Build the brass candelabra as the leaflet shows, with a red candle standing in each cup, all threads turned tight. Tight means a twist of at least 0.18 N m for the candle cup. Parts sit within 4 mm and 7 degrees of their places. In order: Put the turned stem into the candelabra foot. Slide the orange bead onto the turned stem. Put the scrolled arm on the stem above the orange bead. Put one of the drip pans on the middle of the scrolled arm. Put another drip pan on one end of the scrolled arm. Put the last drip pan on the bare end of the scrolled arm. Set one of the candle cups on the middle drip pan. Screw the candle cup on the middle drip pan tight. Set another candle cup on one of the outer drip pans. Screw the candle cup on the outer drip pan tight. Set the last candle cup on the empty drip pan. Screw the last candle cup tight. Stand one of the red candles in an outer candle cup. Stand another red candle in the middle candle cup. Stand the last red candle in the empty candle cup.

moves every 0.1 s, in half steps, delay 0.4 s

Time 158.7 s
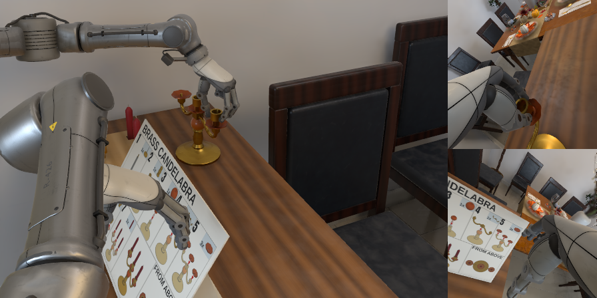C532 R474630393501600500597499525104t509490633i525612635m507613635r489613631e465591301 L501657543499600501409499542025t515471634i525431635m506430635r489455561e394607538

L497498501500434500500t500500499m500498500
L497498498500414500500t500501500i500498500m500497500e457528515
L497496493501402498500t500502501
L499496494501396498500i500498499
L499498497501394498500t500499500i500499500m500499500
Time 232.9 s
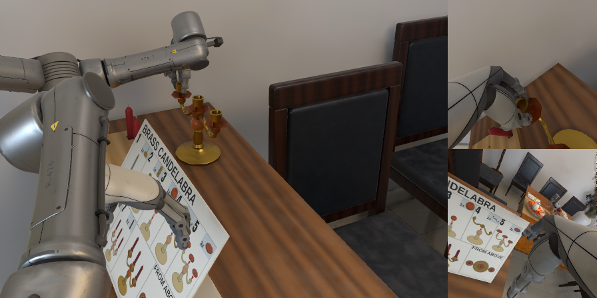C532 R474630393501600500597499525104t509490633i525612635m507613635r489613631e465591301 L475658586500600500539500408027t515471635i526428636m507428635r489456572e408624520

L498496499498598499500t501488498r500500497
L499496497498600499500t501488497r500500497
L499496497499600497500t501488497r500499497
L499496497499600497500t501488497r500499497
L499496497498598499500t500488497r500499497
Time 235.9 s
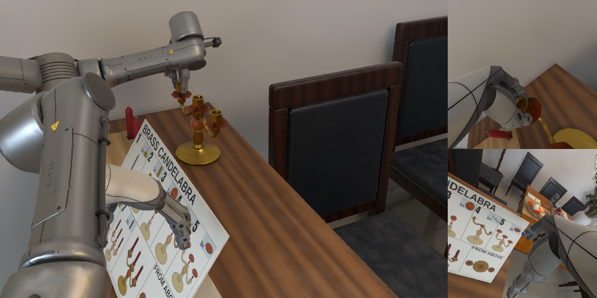C532 R474630393501600500597499525104t509490633i525612635m507613635r489613631e465591301 L475658586501600500540499408027t515471635i525428636m507428636r489457571e406625521

L498496499500586500500t501489498r500500497e416526545
L498496499498596499500t500490498r500500497
L498496499498600499500t500489498r500500497
L498496499499600497500t500490497r500499497
L499496497499600497500t500489497r500499497
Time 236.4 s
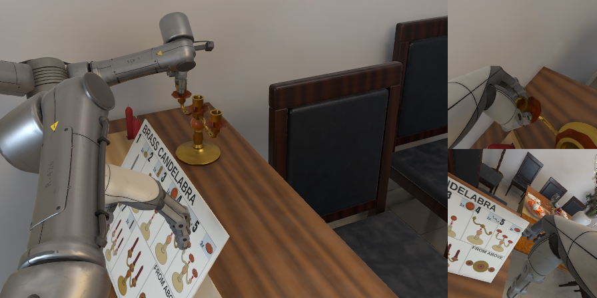C532 R474630393501600500597499525104t509490633i525612635m507613635r489613631e465591301 L475658585500600500506500400025t515469634i525428635m507428635r489457568e399629525

L499496497499598497500t500489497r500499497
L500496496499598497500t500490498
L500496496498598499500t500489497r500499498
L500496496498594499500t500489497
L500496496499576497500t500489497r500498499
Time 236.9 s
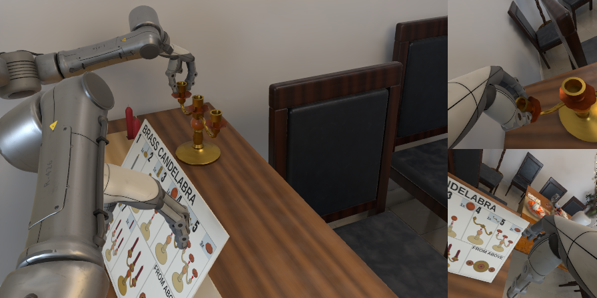C532 R474630393501600500597499525104t509490633i525612635m507613635r489613631e465591301 L475658586499600500424499435025t515469634i525428635m507428635r489456563e377630536

L502494494499556497500t500492498i500504499m500503499
L500494493498530499500t500497500i500501500m500501500r500500501
L499496494t500499500i500499500m500499500r500501501
L499496494500484500500t500499500i500498500m500498500
L498498496500460500500t500499499i500498500m500498500
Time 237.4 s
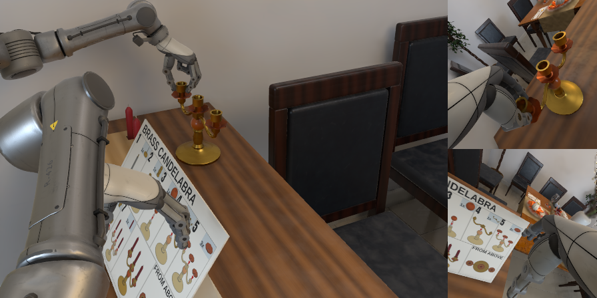C532 R474630393501600500597499525104t509490633i525612635m507613635r489613631e465591301 L475658586500600500400500509025t515470634i525429635m507429635r489454560e378619541

L498498496500432500500t500499499i500498500m500498500
L499498497500410500500t500500499i500497500m500498500
L499498497502402501500i500499500
L499498497502400501500t500501500
L499496497503400499500t500502500m500499500r500501502
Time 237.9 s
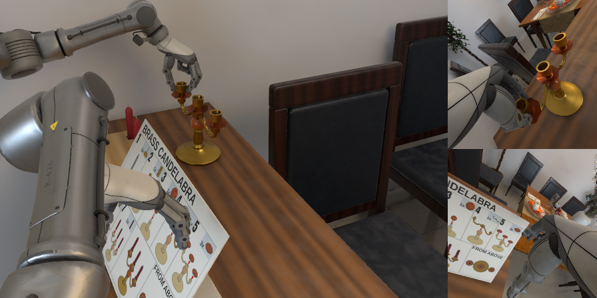C532 R474630393501600500597499525104t509490633i525612635m507613635r489613631e465591301 L475658586500600500400500498029t515473634i525427635m507427635r489455561e378618541

L499496497503400499500
L498496496503400499500i500499500r500501504
L498496496502400501500r500501506
L498496496503400502500r500501506
L498496496503404502500t500499501i500500501m500501501r500501506
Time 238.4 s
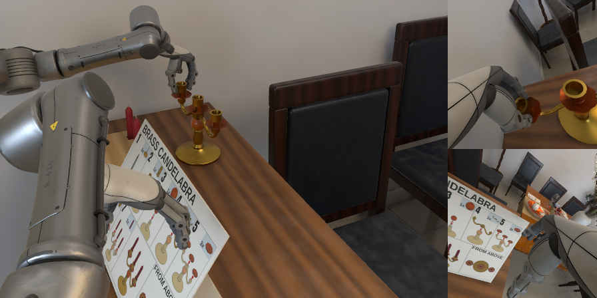C532 R474630393501600500597499525104t509490633i525612635m507613635r489613631e465591301 L475658586500600499439499421032t515473634i525426635m507425635r489455562e377628537

L498494496503422502500t501496501i500503501m500504501
L498494496503444502500r500500502
L495496497502468501500t501495500i500505500m500505500
L495496497502488501500t500496499i500503499m500503499r500499499
Lt501491498i500504499m500504498r500500497
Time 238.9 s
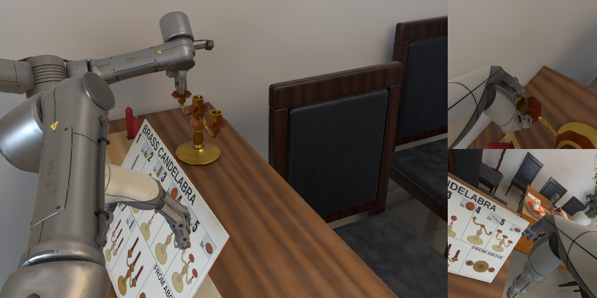C532 R474630393501600500597499525104t509490633i525612635m507613635r489613631e465591301 L475658586501600499523498403033t515474634i525425635m507425635r489457570e399628526

Lt501487496i499506498m500505497r500500497
L497496498500504500500t501488497r500500497
L497496498500520500500t501488497i499507498m500506498r500500497
L497496498500540500500t501488497r500500497
L497496501501566498500t501488497r500500497
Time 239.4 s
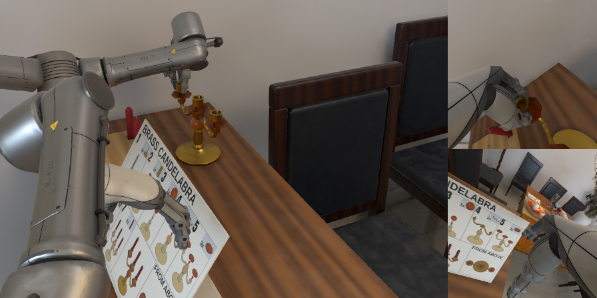C532 R474630393501600500597499525104t509490633i525612635m507613635r489613631e465591301 L475658586500600500542500409025t515470634i526428636m507429635r489457570e407624521

L497496501501586498500t501488497r500499497e414526544
L497496501500596500500t501488497r500499497
L497496501498598499500t501488497r500499497
L498496499499598497500t501488497
L498496499499598497500t501488497r500499498
